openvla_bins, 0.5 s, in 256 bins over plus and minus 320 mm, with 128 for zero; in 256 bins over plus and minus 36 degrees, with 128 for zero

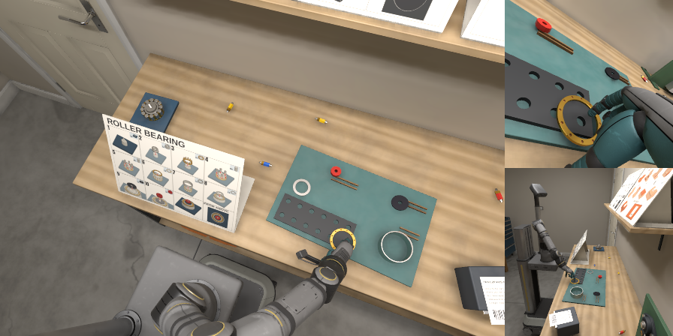R 246 241 917, 4 24 97, 79 -60 11, 56, tips 13 -10 103, 14 81 106, 5 36 62. Base. Camera 1871, -5 -36 -93

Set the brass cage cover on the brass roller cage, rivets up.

138 123 126 156 119 178 188 128 128 128 128 131 128 128 128 128 128 128 128
